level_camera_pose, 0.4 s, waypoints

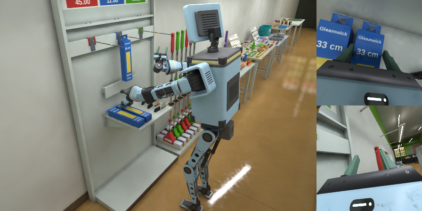R 42 483 2010, 21 -60 77, 97 0 -26, 60. L -292 914 1724, -49 80 36, 58 -1 82, 83. Base. Camera 961, 0 46 89, 100 0 0
R511621752521440577597500474060 L427729681451580536558499582083 B500500500

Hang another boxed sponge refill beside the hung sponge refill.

L427730681451580536558499581076
